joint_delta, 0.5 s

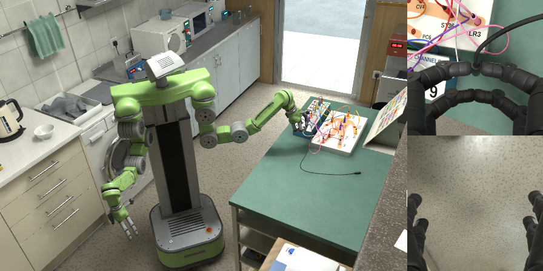R joints 26 -36 93 57 113 157 58, 397 -342 751, -2 3 -100, 87 48 0, 126, tips 18 -74 147, 18 74 147, -18 74 147, -18 -74 147. L joints 74 1 83 53 46 -138 111, 207 714 935, 4 49 -87, 73 -61 -31, 6, tips 18 12 130, 18 -11 131, -18 -6 130, -18 6 129. Torso joints 520. Base. Camera 1691 -177 2111, -80 17 -57, 27 96 -9

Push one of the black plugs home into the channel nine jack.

Rt500500500i500500500m500500500r500500500 L588496462530454628553494t500494497i500508496m500506497r500494496 B500500500
